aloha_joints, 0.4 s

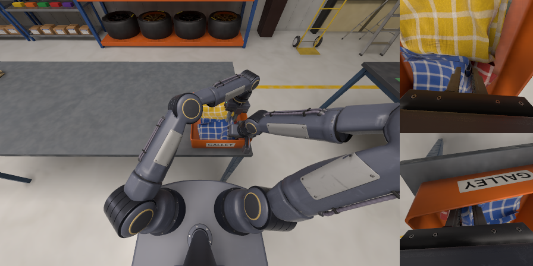R joints 4 12 11 133 -38 23 39, 379 -165 877, 31 17 -94, 0 98 17, 22. L joints -34 79 26 36 -38 98 -125, 482 -165 879, -18 17 -97, 0 -98 -18, 21. Torso joints 452. Base. Head 0 58. Camera 42 -2 1451, 53 0 -85, 0 -100 0
[-0.598, 1.383, 0.460, 0.628, -0.670, 1.717, -2.190, 0.19, 0.064, 0.206, 0.198, 2.313, -0.657, 0.407, 0.675, 0.20, 0.452, 0.000, 0.000, 0.000, -0.001, 1.012]

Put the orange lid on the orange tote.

[-0.595, 1.358, 0.483, 0.630, -0.650, 1.691, -2.193, 0.19, 0.035, 0.160, 0.202, 2.288, -0.672, 0.510, 0.689, 0.20, 0.452, 0.000, 0.000, 0.000, 0.000, 1.011]
